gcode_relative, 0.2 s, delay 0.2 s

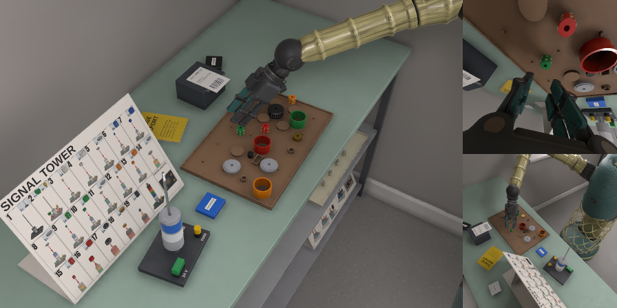R 894 -179 89, 42 43 -80, -71 71 0, 35. Base. Camera 307 757 1122, 37 -57 -74, -84 -54 0

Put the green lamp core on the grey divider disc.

G91 G1 X0.9 Y0.6 Z-17.7 A0.1 B-0.2 C0.0 S34.8
